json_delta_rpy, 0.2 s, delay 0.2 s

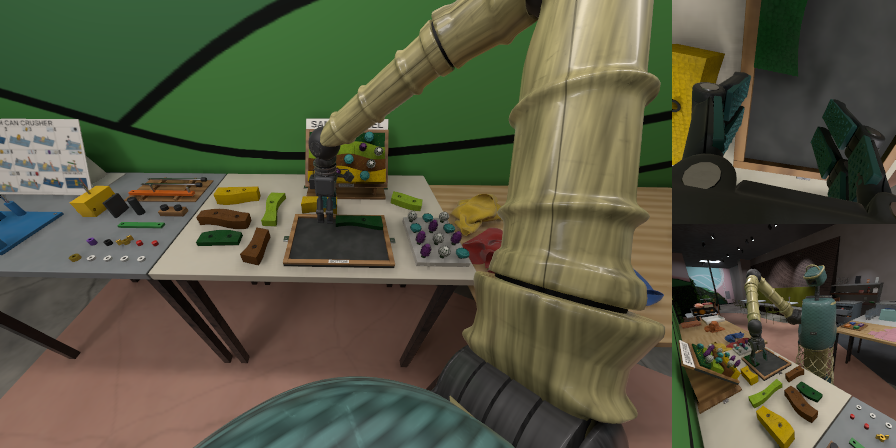R 667 -294 72, -1 0 -100, -83 56 0, 71. Base. Head -28 41. Camera 125 -40 535, 67 -35 -66, -47 -88 0

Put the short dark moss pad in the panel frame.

{"arm": {"position": {"x": 18.0, "y": 54.2, "z": 0.0}, "rotation": {"roll": 0.0, "pitch": 0.0, "yaw": 1.8}}}
